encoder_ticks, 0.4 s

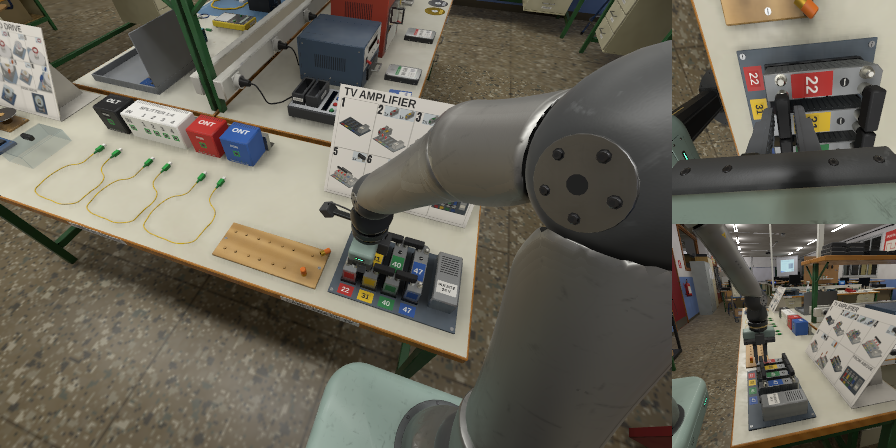R joints -32 14 6 131 -2 35 130, 331 223 88, 0 1 -100, 100 -1 0, 21. Torso joints 534. Camera 2 174 676, 56 19 -81, 33 -94 0
1688,2205,2118,3541,2025,2441,3525,21,534

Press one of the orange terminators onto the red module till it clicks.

1688,2195,2118,3539,2026,2452,3524,21,535
